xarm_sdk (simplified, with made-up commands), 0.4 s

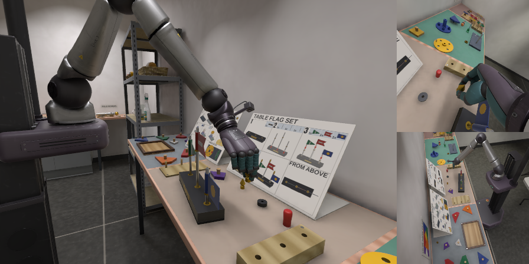R 427 -430 135, 17 -5 -98, -24 -97 1, 3, tips 16 33 124, 17 56 125, 7 45 63, -10 42 56, -22 42 51. Base. Camera 25 -757 353, 57 80 -19, 81 -58 0
arm.set_servo_cartesian([426.9, -430.2, 135.5, 179.6, -9.9, -13.9])
arm.set_gripper_position(24)
arm.move_thumb(15.8, 33.0, 123.8)
arm.move_index(17.4, 56.4, 125.5)
arm.move_middle(6.8, 45.0, 62.5)
arm.move_ring(-10.1, 42.4, 55.9)
arm.move_little(-21.9, 42.1, 50.7)
base.move(0.0, 0.0, 0.0)

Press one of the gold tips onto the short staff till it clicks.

arm.set_servo_cartesian([400.5, -415.4, 187.1, 179.7, -9.9, 5.1])
arm.set_gripper_position(0)
arm.move_thumb(18.1, 47.2, 119.0)
arm.move_index(18.2, 43.0, 120.6)
arm.move_middle(6.8, 45.1, 62.5)
arm.move_ring(-10.6, 42.0, 56.5)
arm.move_little(-21.5, 42.1, 50.6)
base.move(-0.1, -0.1, 0.0)
